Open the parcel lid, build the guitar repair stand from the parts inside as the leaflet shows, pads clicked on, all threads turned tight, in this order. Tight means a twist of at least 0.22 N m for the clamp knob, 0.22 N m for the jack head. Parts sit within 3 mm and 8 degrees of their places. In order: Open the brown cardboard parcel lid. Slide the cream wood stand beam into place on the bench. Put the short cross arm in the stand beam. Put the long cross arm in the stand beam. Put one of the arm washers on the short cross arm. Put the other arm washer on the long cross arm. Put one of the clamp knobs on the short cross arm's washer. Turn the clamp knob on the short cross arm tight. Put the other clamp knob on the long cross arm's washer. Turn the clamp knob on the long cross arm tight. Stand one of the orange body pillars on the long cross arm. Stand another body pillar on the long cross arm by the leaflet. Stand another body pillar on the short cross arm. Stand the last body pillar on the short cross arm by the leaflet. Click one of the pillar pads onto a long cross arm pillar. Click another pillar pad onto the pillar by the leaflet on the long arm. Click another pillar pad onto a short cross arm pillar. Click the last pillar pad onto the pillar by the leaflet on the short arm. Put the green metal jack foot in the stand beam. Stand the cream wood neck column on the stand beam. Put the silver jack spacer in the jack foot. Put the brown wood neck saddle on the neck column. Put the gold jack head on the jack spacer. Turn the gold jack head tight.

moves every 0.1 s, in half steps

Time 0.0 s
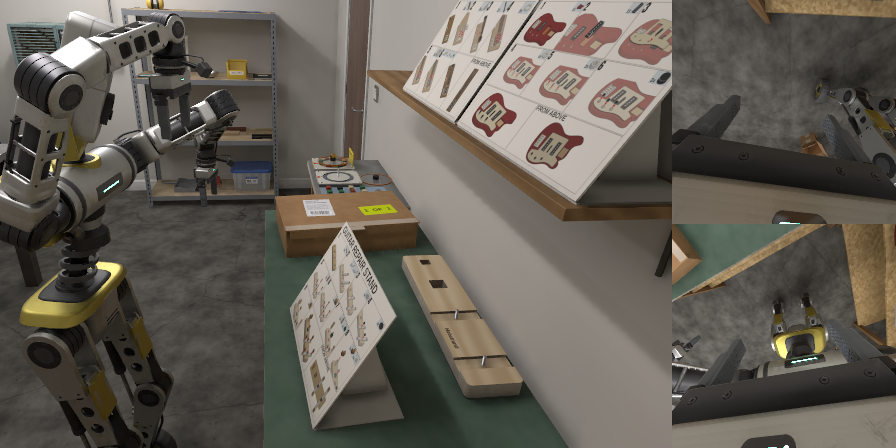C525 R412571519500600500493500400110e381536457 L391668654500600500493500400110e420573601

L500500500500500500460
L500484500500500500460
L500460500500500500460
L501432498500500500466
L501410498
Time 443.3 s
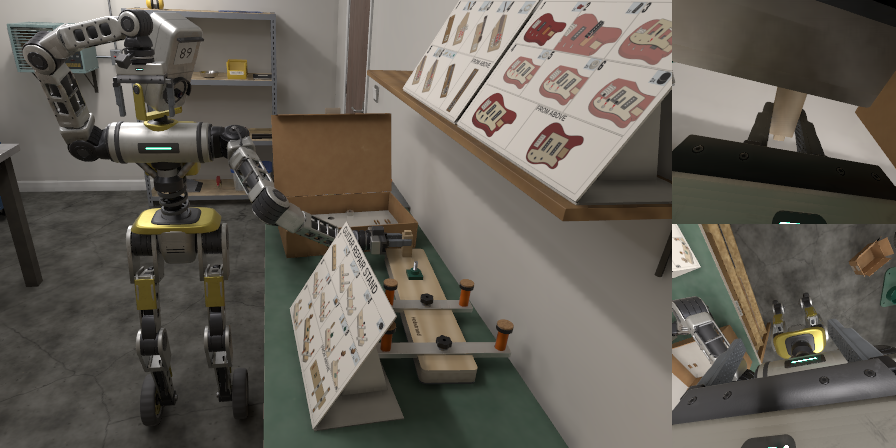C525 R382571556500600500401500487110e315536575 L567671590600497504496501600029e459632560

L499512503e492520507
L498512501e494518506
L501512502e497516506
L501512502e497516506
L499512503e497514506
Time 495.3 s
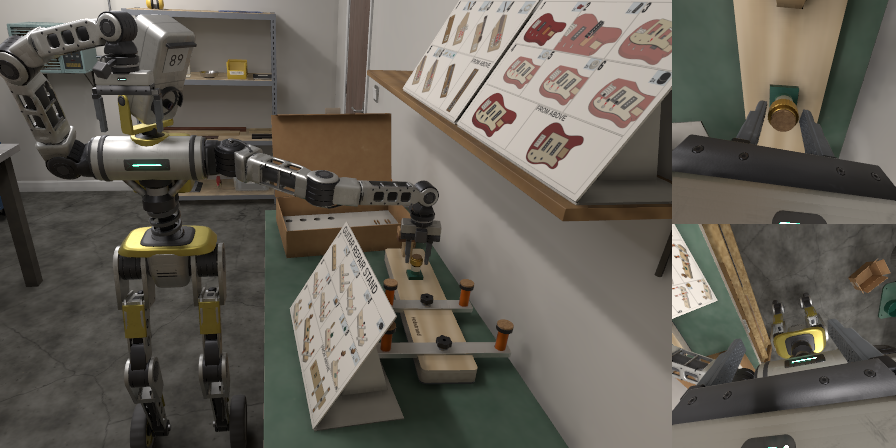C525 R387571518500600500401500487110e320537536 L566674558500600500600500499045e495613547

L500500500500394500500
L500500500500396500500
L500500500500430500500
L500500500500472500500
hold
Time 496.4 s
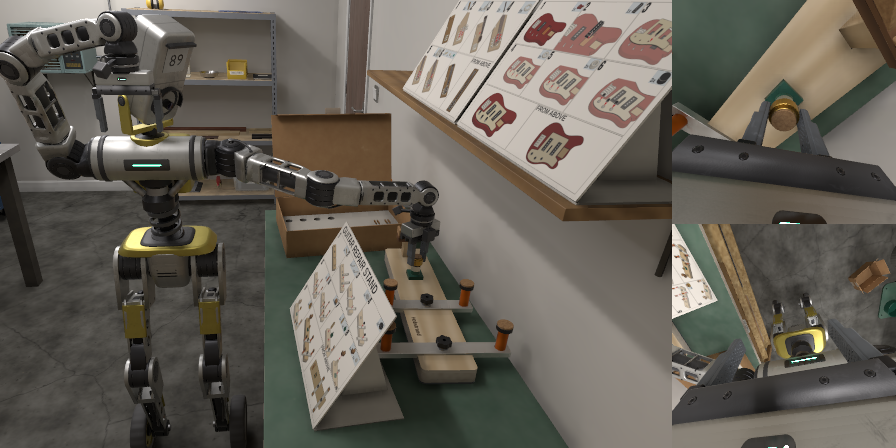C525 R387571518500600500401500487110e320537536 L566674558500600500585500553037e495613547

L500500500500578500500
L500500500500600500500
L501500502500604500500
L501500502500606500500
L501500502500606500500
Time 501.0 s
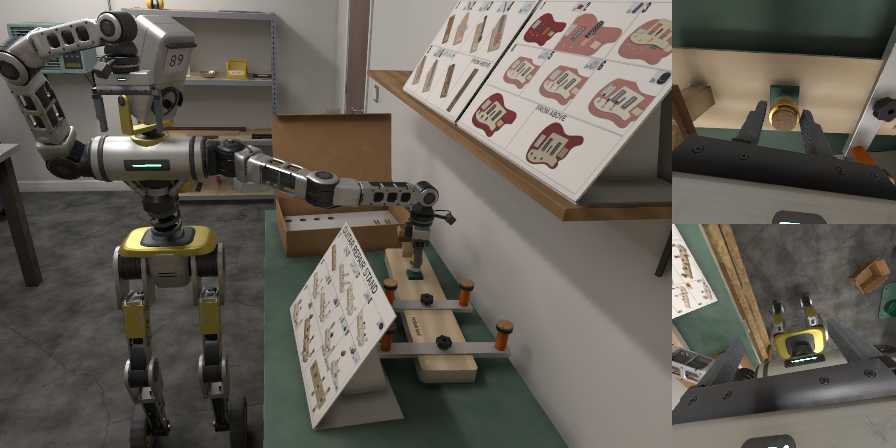C525 R387571518500600500401500487110e320537536 L566674558500600500497500400045e495614547

L500500500500394500500
L500500500500394500500
L500500500500396500500
L500500500500406500500e499490498
L500500500500432500500
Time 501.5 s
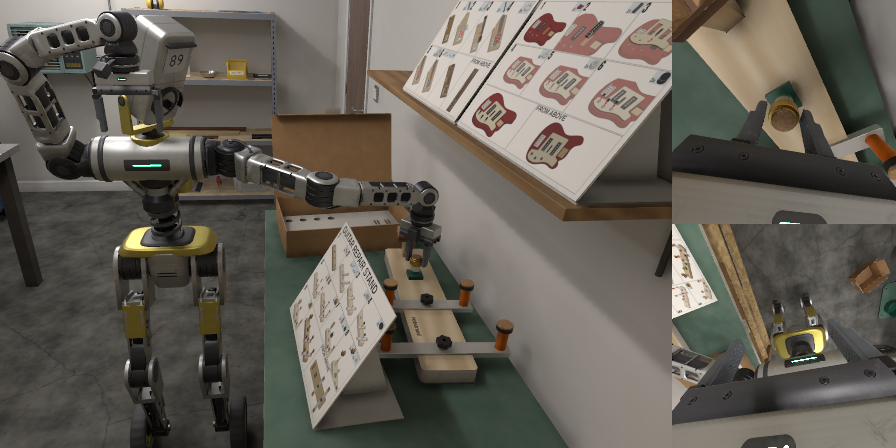C525 R387571518500600500401500487110e320537536 L566674558500600500580500440045e495613547

L502500499500456500500
L500500500500464500500
L500500500500466500500
L500500500500466500500
L500500500500454500500
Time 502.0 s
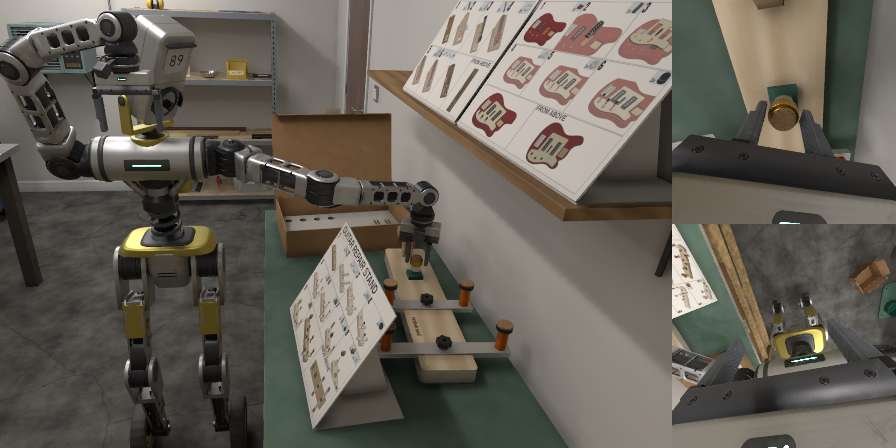C525 R387571518500600500401500487110e320537536 L566674558500600500596500473045e495613547

L500500500500428500500
L500500500500416500500
L500500500500434500500
L500500500500456500500
L500500500500464500500
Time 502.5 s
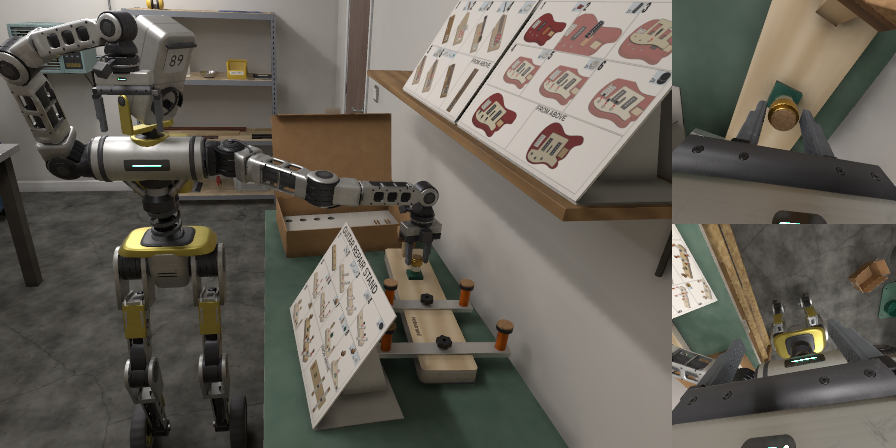C525 R387571518500600500401500487110e320537536 L566674558500600500595500531045e495613547

L500500500500466500500
L500500500500466500500
L500500500500470500500
hold
hold
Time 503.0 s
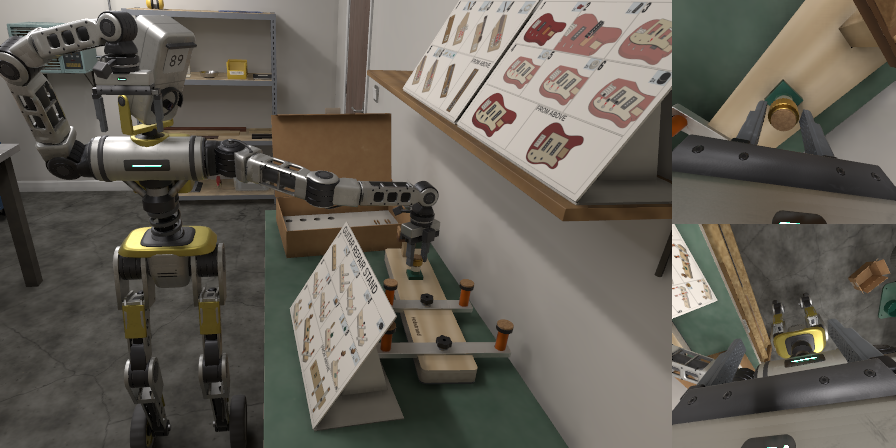C525 R387571518500600500401500487110e320537536 L566674558500600500583500555045e495614547

L500500500500500500460
L500500500500500500460
L500500500500500500460
L500500500500500500490
L500500500500504500490
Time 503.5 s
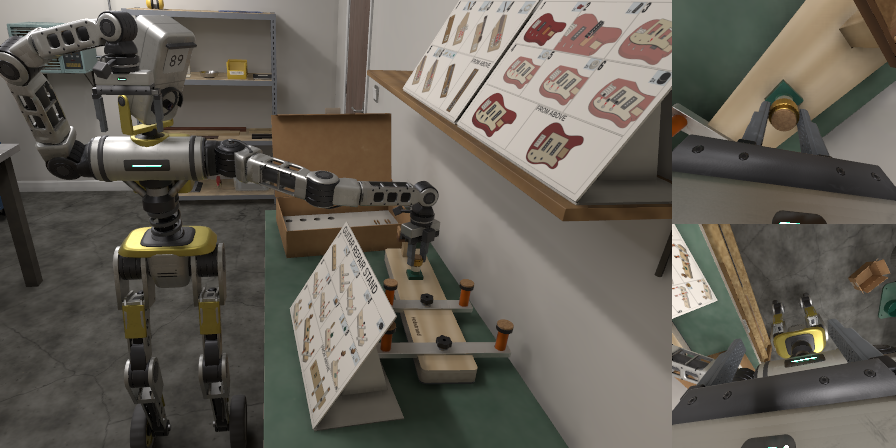C525 R387571518500600500401500487110e320537536 L566674558500600500583500555037e495614547

L500500500500536500490e503492501
L500500500500576500500
L500500500500600500500
L500500500500606500500
L500500500500606500500
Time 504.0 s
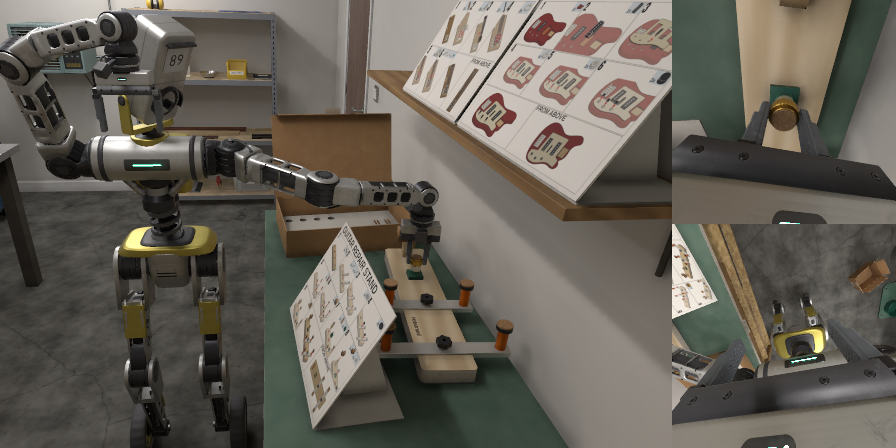C525 R387571518500600500401500487110e320537536 L566674558500600500598500481037e495613547

L500500500500606500500e503498501
L500500500500606500500
L500500500500604500500
L500500500500582500500
L500500500500554500500
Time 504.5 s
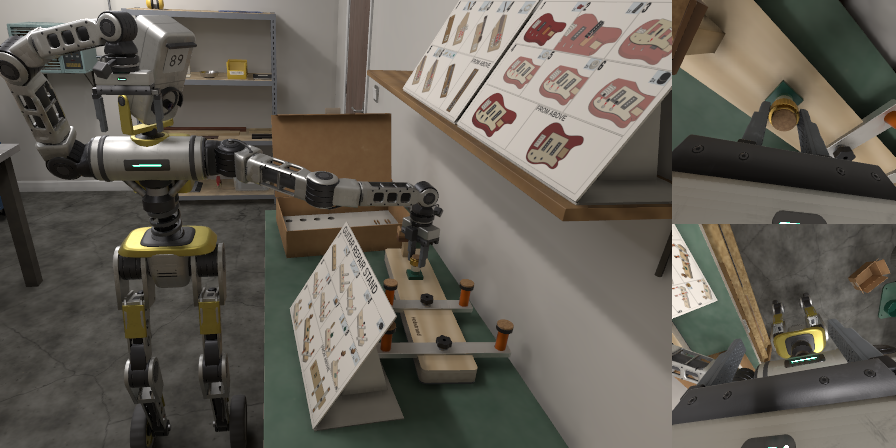C525 R387571518500600500401500487110e320537536 L566674558500600500550500413037e495614547

L500500500500540500500
L500500500500536500500
L500500500500534500500
L500500500500536500500
L500500500500558500500e503496501
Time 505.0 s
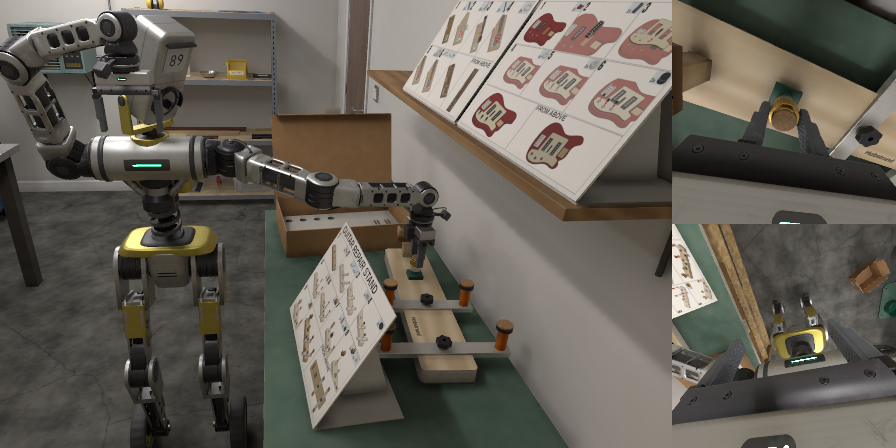C525 R387571518500600500401500487110e320537536 L566674558500600500515500401037e495615547

L500500500498586501500
L500500500498602501500
L500500500500606500500
L500500500500606500500e499496498
L500500500500606500500
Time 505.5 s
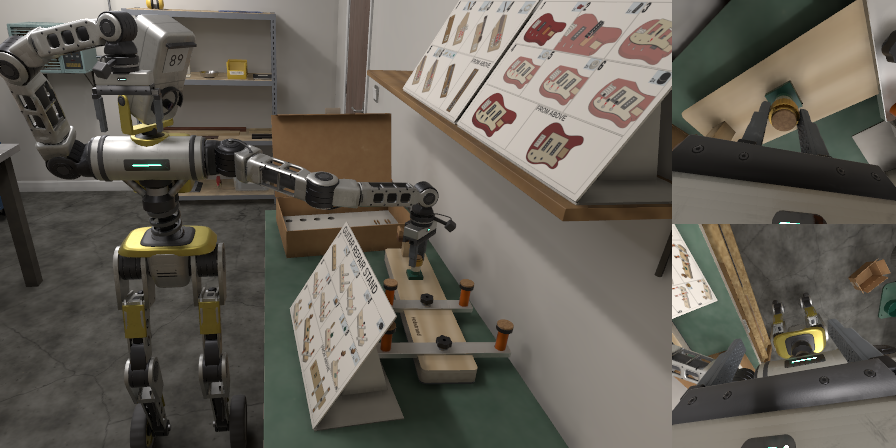C525 R387571518500600500401500487110e320537536 L566674558500600500429500430037e495614547

L500500500500606500500
L500500500500606500500
L500500500500606500500
L500500500500604500500
L501500502500582500500e501498502
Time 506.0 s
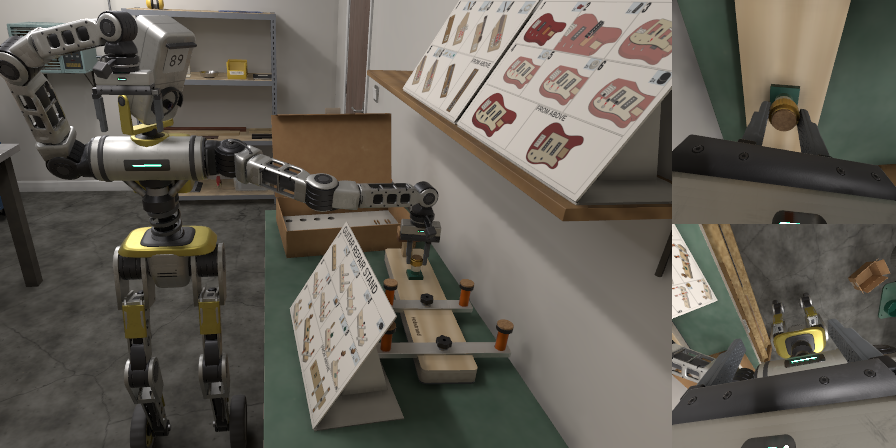C525 R387571518500600500401500487110e320537536 L566674558500600500402500518037e495616547

L501500502500554500500
L500500500500538500500
L500500500500536500500
L500500500500536500500
L500500500500536500500
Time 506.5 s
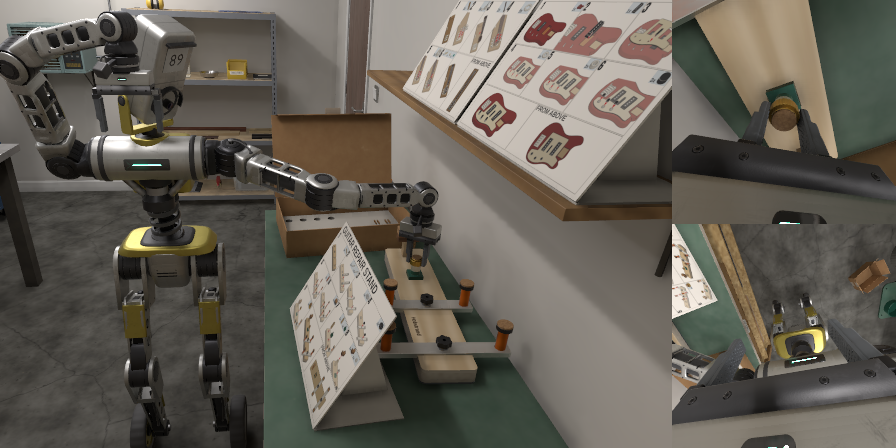C525 R387571518500600500401500487110e320537536 L566674558500600500415500553037e495616547

L501500502500558500500
L501500502500582500500
L500500500500566500500e503500501
L500500500500528500500
hold
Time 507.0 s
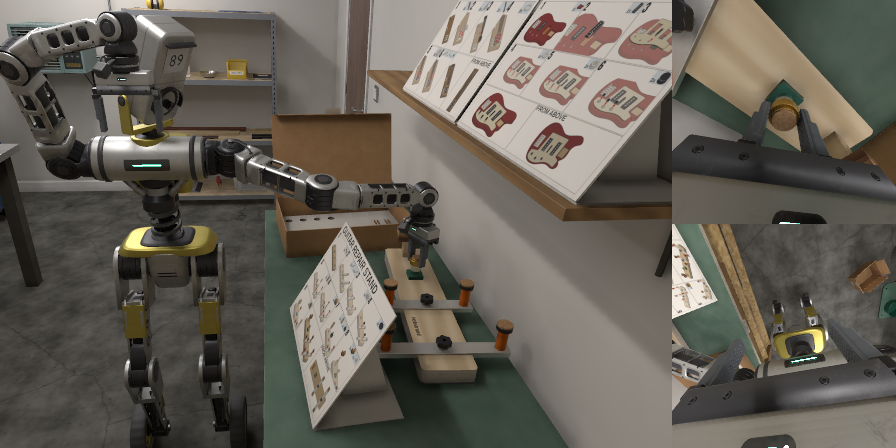C525 R387571518500600500401500487110e320537536 L566674558500600500447500585037e495616548

L500500500500500500500
L500500500500500500510
L501500502500500500508
hold
L500500500
L499500498500498500500
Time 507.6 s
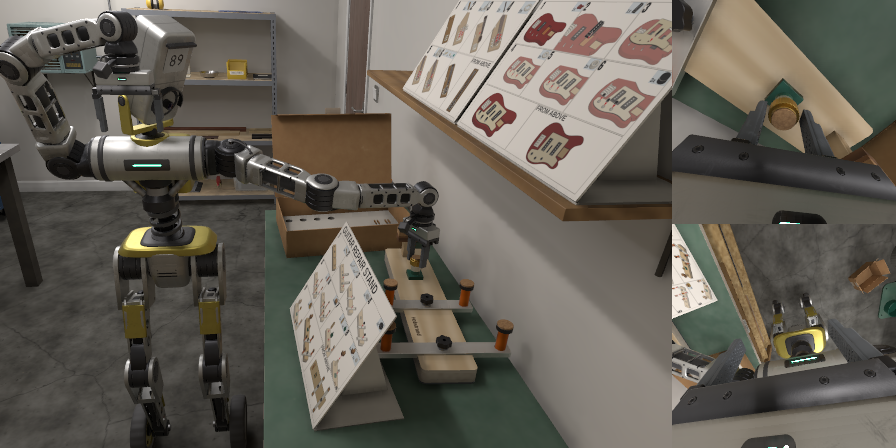C525 R387571518500600500401500487110e320537536 L566674558500600500447500585045e495616548

L499500498500464500500
L500500500500422500500
L500500500500400500500
L500500500500396500500e501488497
L500500500500394500500
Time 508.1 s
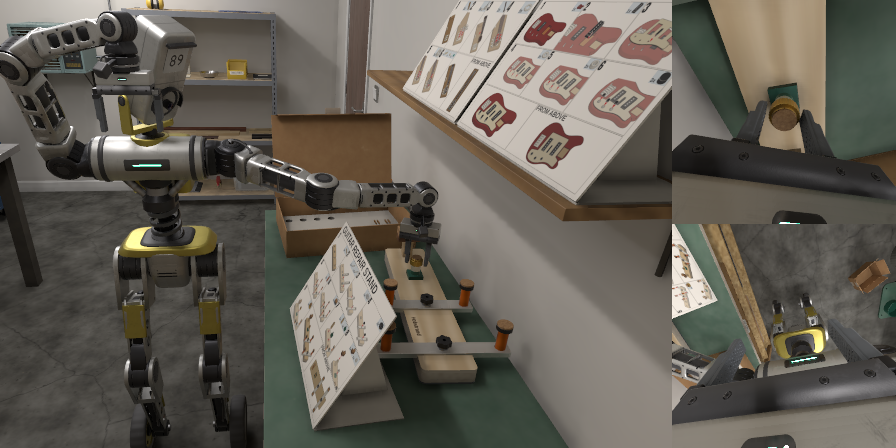C525 R387571518500600500401500487110e320537536 L566674558500600500403500525045e495615547

L500500500500394500500
L500500500501394502500
L500500500500394500500
L500500500500394500500
L500500500500394500500
